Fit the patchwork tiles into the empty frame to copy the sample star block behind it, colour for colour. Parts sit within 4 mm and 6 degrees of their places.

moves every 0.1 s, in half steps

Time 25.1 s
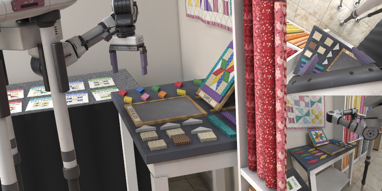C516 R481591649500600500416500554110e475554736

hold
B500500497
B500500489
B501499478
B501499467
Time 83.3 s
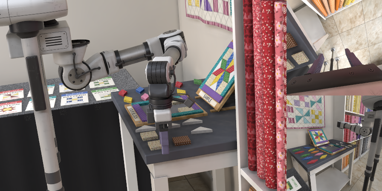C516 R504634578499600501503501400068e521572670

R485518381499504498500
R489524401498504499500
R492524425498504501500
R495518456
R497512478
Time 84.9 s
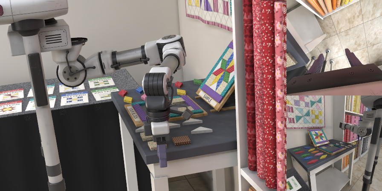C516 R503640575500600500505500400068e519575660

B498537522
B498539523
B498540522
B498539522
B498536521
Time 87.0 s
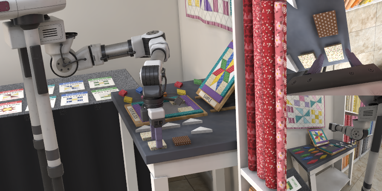C516 R500647623500600500518500402068e505578712

hold
hold
R500500500500500500482
hold
hold
hold
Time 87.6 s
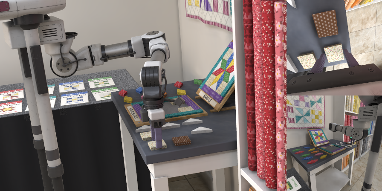C516 R500647623500600500518500402054e505578712

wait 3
R500500500500500500496
hold
hold
R501478502
R500456508
R499446532
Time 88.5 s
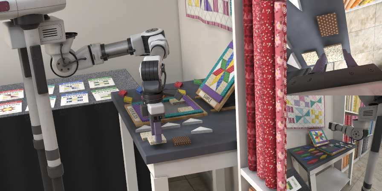C516 R500641624500600500518500402053e505576713

R498450561
R497462595500498500500
R497476620
R498488630
R498496632e448504631
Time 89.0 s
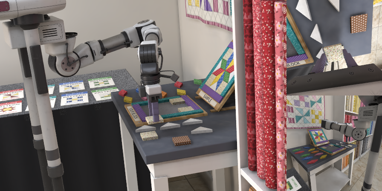C516 R499634653500600500519500402053e498570739

R498502632e436512628
R499506634
R498512632500498500500
R496516625
R498520603
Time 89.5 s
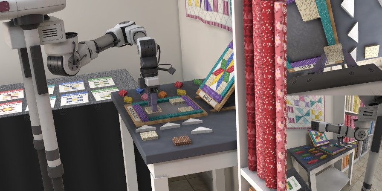C516 R498636687500600499520499402053e476574772

R499522580
R500518548
R499510523
R500504506
R501502502
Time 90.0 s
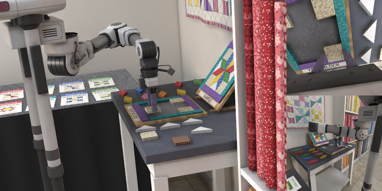C516 R498640696500600500519500402053e466576781

hold
hold
hold
R502510499
R502520499
R501522498
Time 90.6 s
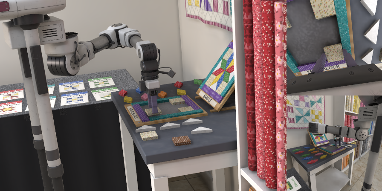C516 R498642696500600500520500402053e466577780

R499516498
R497510497
R497506497
R499504496
hold
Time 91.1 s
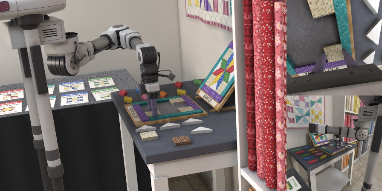C516 R498645696500600500520500402053e467578780

hold
hold
hold
R500500500500500500510
R500500500500500500508
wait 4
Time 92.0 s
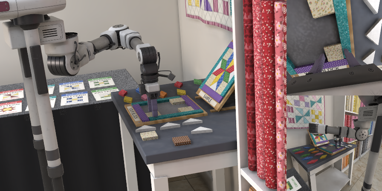C516 R498645696500600500520500402061e467578780

hold
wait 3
R499488498
R500474492500500500507
R498470473
R495472449
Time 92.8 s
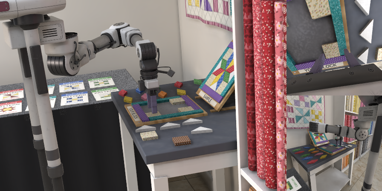C516 R497640692500600500520500402061e469576778

R493480421
R490486398500502500500
R489494388
R489500388500502500500
R488508391500502500500
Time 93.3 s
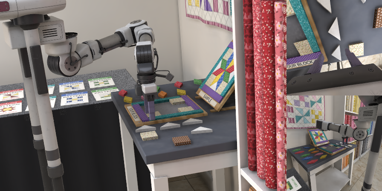C516 R495637664500600501518500402068e489572756

R489514395500502500500
R492518411
R494518433498502501500
R497514461
R499508482e510512484
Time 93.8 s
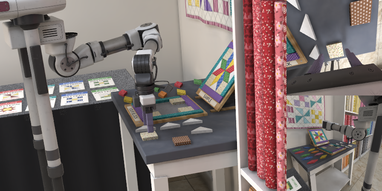C516 R493641646500600500517500401068e500573735

hold
R499502498
hold
hold
hold
R500514500
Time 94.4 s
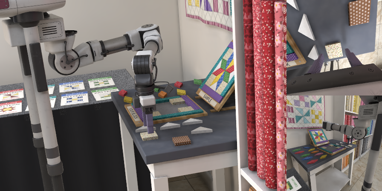C516 R493642645500600500517500401068e500574735

R500528500
R499528498
R500520500
hold
hold
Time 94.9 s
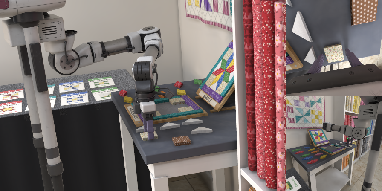C516 R493647645500600500517500401068e501577734

R500500500
R500500500500502500482
hold
R500500500500500500500
hold
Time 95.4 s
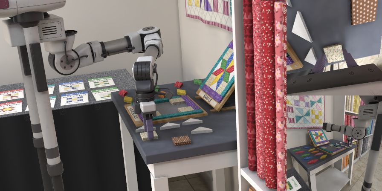C516 R493647645500600500517500401054e501577734

hold
hold
R500500500500500500496
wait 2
R500480500
R500458506
R499448532
R499452559
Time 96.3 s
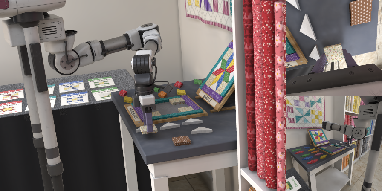C516 R493640648500600500516500401053e499573737

R498466590
R498478611500498500500e438492613
R497490622e423504619
R498496626e410510617
R498500626502498501500
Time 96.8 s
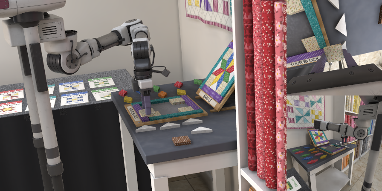C516 R492635677500600499517499402053e481572767

R498500626
R498502626
R498504624
R497510622500498500500
R498518618e378524552
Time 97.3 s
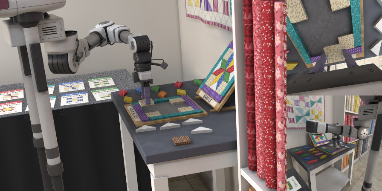C516 R492636711500600500519500402053e449575790

R499524601502498499500e402524534
R500524575
R501518546
R501510523
hold
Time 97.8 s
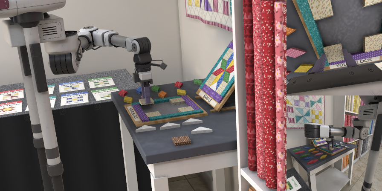C516 R491641728500600500519500402053e432579795

hold
hold
hold
R500500500
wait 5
R500506500
R500512500
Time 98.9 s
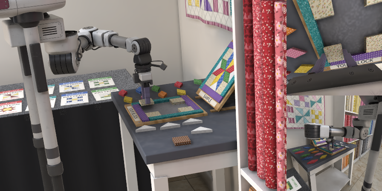C516 R491642729500600501520501402053e431579795

R500514500
R498514501
R496510501
R495506504
hold
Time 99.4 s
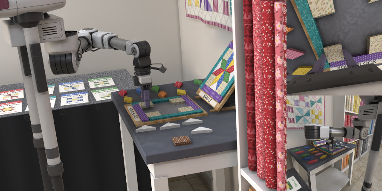C516 R491645729500600500520500402053e431580796

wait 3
R498500501500500500510
R498500501500500500508
hold
hold
R500500500
hold
hold
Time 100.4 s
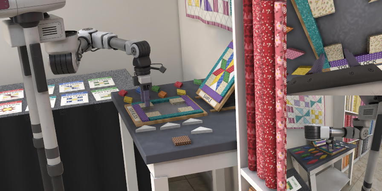C516 R491645729500600500520500402061e430581796

hold
R500486500
R500472494500500500491
R500468473
R498470446
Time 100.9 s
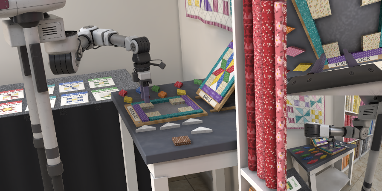C516 R491639725500600500520500402053e432578795

R498478419501502502500
R498486398501504502500
R497494388500504500500e618494454
R499498385499504498500
R499500385498506501500
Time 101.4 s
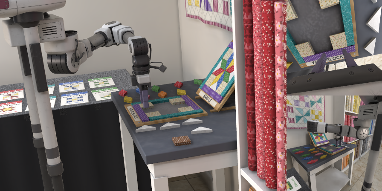C516 R490636697500600501516501401052e460574784

R497504388498506501500
R497510388
R499516392500504500500
R500520410500504500500
R498520432
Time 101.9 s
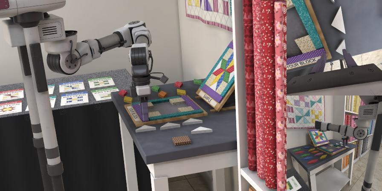C516 R490640670500600501513501401052e487573761

R498514459498502499500
R501510481
hold
hold
hold
hold
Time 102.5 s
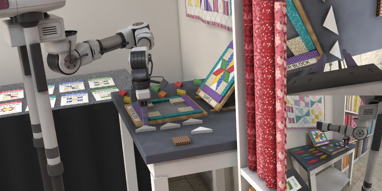C516 R490642666500600500512500401052e490574755

hold
R499512498500502500500e503514497
R498524499
R498526501
R500520500
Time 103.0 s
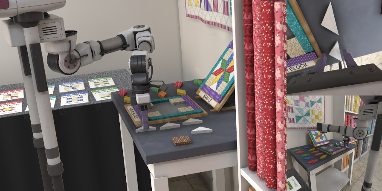C516 R490646666500600500511500401052e491577755

R500510500
hold
hold
R500500500501500502482
hold
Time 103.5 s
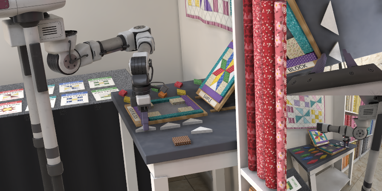C516 R490647666500600500511500401052e491578755

R500500500500500500500
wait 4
R500500500500500500496
hold
hold
R500482500
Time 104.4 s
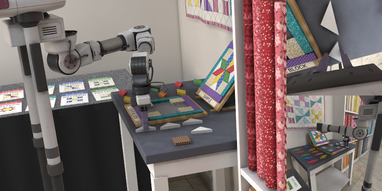C516 R490647666500600500511500401037e491578755

R501464504500502500500
R502456520500510500500
R501460539500524500500
R503470560500544500500
R506480574500562500500
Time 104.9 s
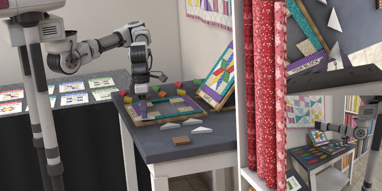C516 R490637673500600500493500400037e485573763

R506490582500572500500
R507498584500576500500e429520568
R507502584500576500500e425522562
R508502583502578499500e424520559
R508506581502578499500e424522552
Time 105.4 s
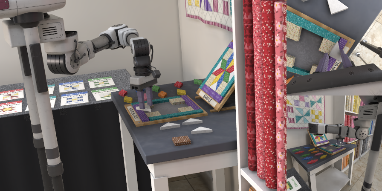C516 R492636696500600500431500428037e465578782

R505514578500576500500
R503518566500570500500
R505518551502558499500
R503512530502538499500
R502508514500522500500
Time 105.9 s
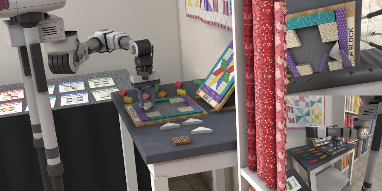C516 R493640711501600500403501475037e449583790

hold
hold
R500500500
hold
hold
R498506501
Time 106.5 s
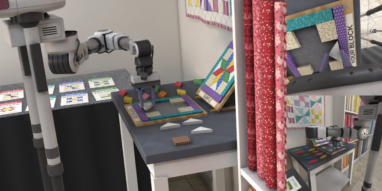C516 R493641712501600500402501479037e449583791

R498512501502502501500
R498514501
R498514499500500500500
R498510499
R496506499
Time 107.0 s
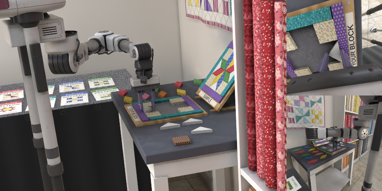C516 R492644712500600500402500480037e449585790

R498504501
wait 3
R500500500500500500510
R499500498500500500508
hold
R498500501
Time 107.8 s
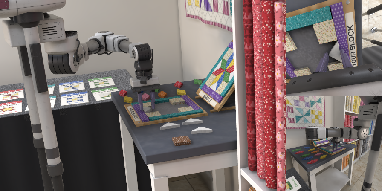C516 R492644712500600500402500480042e449585791

hold
hold
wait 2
R502486499
R505470494500498500507
R518464478500492500500
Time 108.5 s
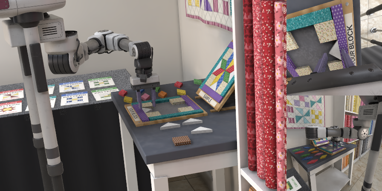C516 R492641711500600500402500480045e449583790

R535468456500482500500
R552476432500466500500
R564484414500452500500e606484435
R570492406500444500500e606492424
R572498405500440500500e598496418
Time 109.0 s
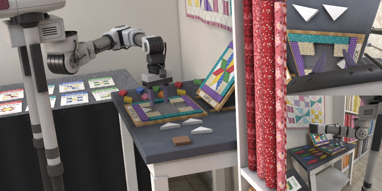C516 R506636693500600501415500448052e473579776

R572500407499440498500
R572502405499440498500
R572502405499440498500
R573504405499440498500
R572512407499440498500
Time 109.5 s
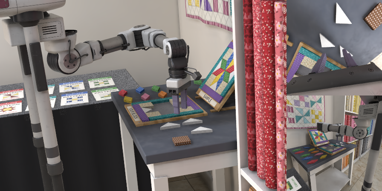C516 R526636668499600500455500411052e493577751

R569520412499440498500
R559524426499446498500
R544524445499456498500
R528518469499470498500
R514510485499484498500
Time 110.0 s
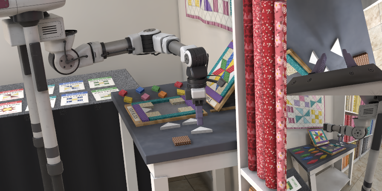C516 R539641650500600500498500400052e502579732

R505506496
R502502499500498500500
hold
R500500500
hold
hold
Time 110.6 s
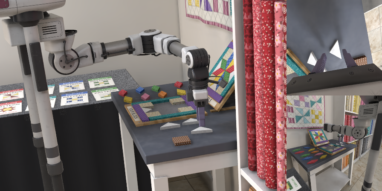C516 R540642649500600500501500400052e502579731

R498514501
R498526499
R499528498
R500520500
R500510500
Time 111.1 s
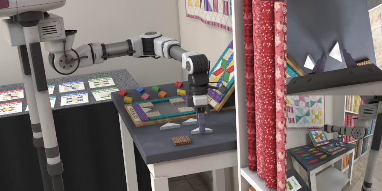C516 R540647649500600500501500400052e502582731

hold
R500500500
R500500500500500500482
hold
hold
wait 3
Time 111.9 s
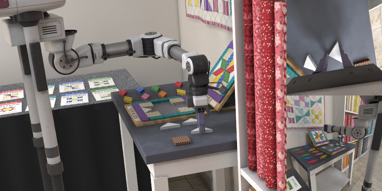C516 R540647649500600500501500400037e502582731

hold
hold
R501478502500500500496
R497458505500502500500
R491448519500512500500
R486452536500524500500
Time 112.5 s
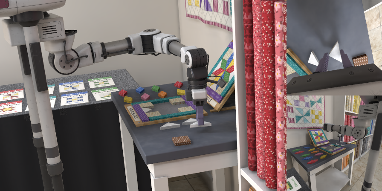C516 R539640651500600500497500400037e501578733

R479464556500544500500e479492556
R475478568500562500500
R471490576500572500500
R469496578501576502500
R469500578501578502500
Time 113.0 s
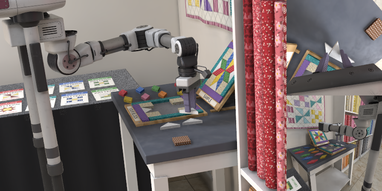C516 R532634669501600500445500417037e494577751

R471500578501578502500
R471500578500578500500
R471500578500578500500
R471500576501578502500
R471500576501578502500
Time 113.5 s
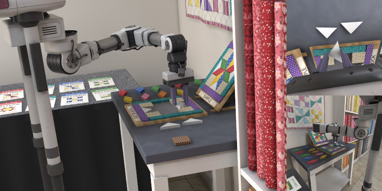C516 R524634690500600500403500474037e481579769

R469500578500578500500
R469500578500578500500e438516552
R471500578502578501500
R471500576502578501500
R471502576500578500500
